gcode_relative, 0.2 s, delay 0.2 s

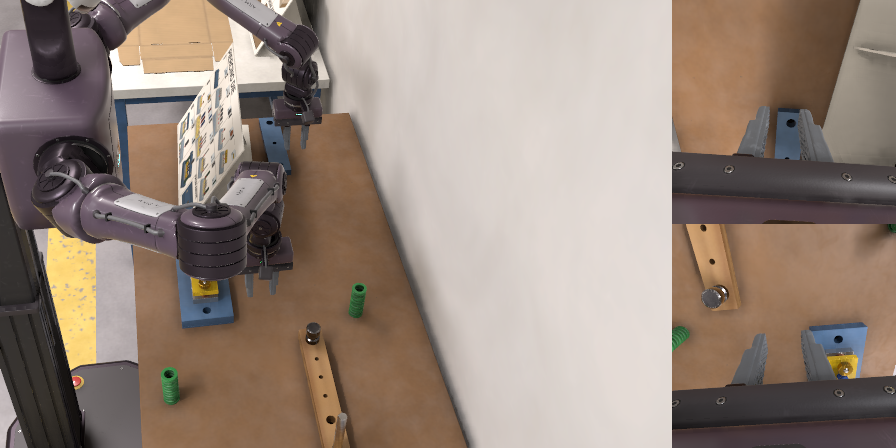R 389 -187 179, 0 1 -100, -100 -1 0, 34. L 536 283 151, 0 0 -100, -100 0 0, 29. Base. Camera 224 -1217 1401, 20 68 -70, 98 -20 8

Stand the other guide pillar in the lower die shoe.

T1 G91 G1 X20.5 Y-52.0 Z-0.6
